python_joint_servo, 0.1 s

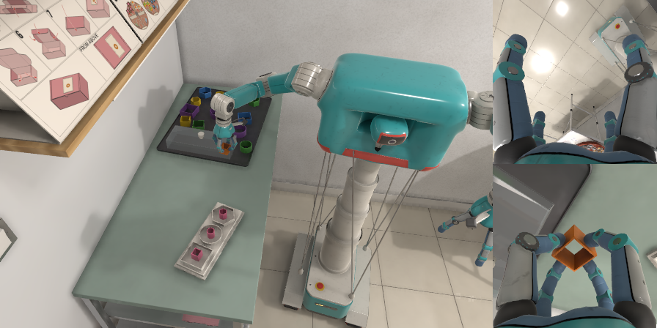R joints -46 37 47 126 60 -103 -10, 75 -576 972, 0 0 -100, 99 -14 0, 32, tips 0 -24 122, 23 0 122, 0 22 122, -23 0 122. L joints 87 54 -60 94 -81 104 -31, 473 213 1224, 0 0 -100, 0 -100 0, 126, tips 0 73 123, 73 0 123, 0 -73 123, -73 0 123. Torso joints 580. Base. Camera 1098 -183 1929, -69 -20 -69, -29 96 1
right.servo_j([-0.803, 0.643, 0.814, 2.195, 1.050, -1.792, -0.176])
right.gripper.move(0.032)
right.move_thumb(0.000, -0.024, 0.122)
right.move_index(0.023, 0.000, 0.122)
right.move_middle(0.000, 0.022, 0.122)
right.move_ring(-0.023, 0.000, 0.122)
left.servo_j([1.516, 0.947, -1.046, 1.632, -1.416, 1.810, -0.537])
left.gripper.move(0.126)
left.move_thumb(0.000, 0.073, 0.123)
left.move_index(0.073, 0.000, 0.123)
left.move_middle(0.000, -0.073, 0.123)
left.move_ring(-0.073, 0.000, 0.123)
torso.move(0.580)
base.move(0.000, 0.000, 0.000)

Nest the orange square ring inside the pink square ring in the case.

right.servo_j([-0.730, 0.809, 0.680, 2.171, 1.091, -1.740, 0.013])
right.gripper.move(0.018)
right.move_thumb(0.000, -0.015, 0.118)
right.move_index(0.009, 0.000, 0.116)
right.move_middle(0.000, 0.009, 0.117)
right.move_ring(-0.007, 0.000, 0.115)
left.servo_j([1.517, 0.947, -1.046, 1.631, -1.415, 1.811, -0.538])
